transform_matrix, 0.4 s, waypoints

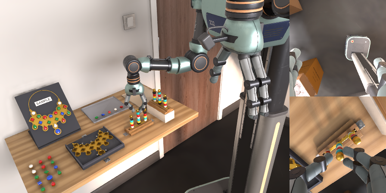R 424 -226 111, 0 0 -100, -96 27 0, 17, tips 0 -18 146, 12 17 147, -12 17 147. L 349 385 495, 0 0 -100, 0 -100 0, 126, tips 0 75 145, 12 -74 147, -12 -74 147. Base. Camera 630 745 739, -22 -84 -49, -95 29 -8
right matrix: -0.271 -0.963 0.001 0.424 -0.963 0.271 -0.003 -0.226 0.003 -0.002 -1.000 0.111; gripper: 0.017; thumb: 0.000 -0.018 0.146; index: 0.012 0.017 0.147; middle: -0.012 0.017 0.147
left matrix: 1.000 0.000 -0.002 0.349 0.000 -1.000 -0.001 0.385 -0.002 0.001 -1.000 0.495; gripper: 0.126; thumb: 0.000 0.075 0.145; index: 0.012 -0.074 0.147; middle: -0.012 -0.074 0.147
base: 0.000 0.000 0.000

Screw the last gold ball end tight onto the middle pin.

right matrix: -0.194 -0.981 0.001 0.424 -0.981 0.194 -0.004 -0.225 0.004 -0.002 -1.000 0.111; gripper: 0.010; thumb: 0.000 -0.013 0.146; index: 0.012 0.013 0.147; middle: -0.012 0.012 0.147
left matrix: 1.000 0.000 -0.001 0.349 0.000 -1.000 0.000 0.385 -0.001 0.000 -1.000 0.495
